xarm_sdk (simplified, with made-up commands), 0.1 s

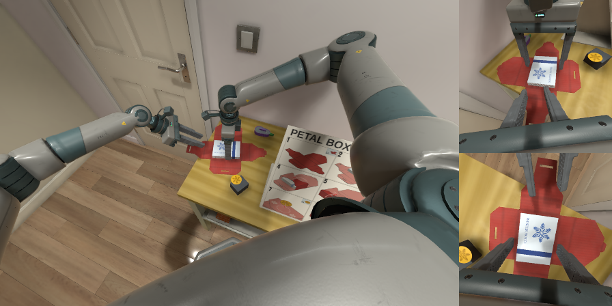R 548 -201 34, 0 0 -100, 90 -44 0, 104. L 604 -88 67, -11 -70 -70, -99 15 0, 40. Base. Head -22 55. Camera 123 -28 656, 52 -21 -83, -38 -93 0
right.set_servo_cartesian([548.1, -200.9, 34.0, 179.9, 0.0, 63.6])
right.set_gripper_position(691)
left.set_servo_cartesian([603.8, -87.9, 66.8, -179.8, -45.2, -99.0])
left.set_gripper_position(264)
base.move(0.0, 0.0, 0.0)
head.move(-22.3, 55.5)

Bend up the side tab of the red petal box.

right.set_servo_cartesian([536.3, -224.3, 54.0, 179.9, 0.0, 57.1])
right.set_gripper_position(671)
left.set_servo_cartesian([603.7, -88.0, 66.9, -179.8, -45.2, -99.1])
head.move(-22.2, 55.3)
